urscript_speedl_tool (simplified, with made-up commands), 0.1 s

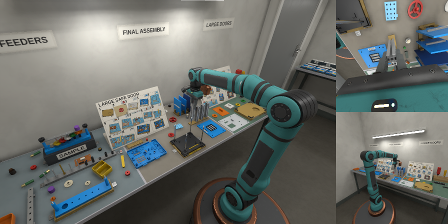R 180 609 978, 0 100 0, -56 0 83, 21. Base. Camera 771, 1 56 83, 100 -1 0

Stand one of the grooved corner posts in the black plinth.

speedl(in_tool([0.024, -0.023, -0.231, 0.00, 0.00, 0.00]), a=5)
rq_move(255)
set_base([0.000, 0.000, 0.00])
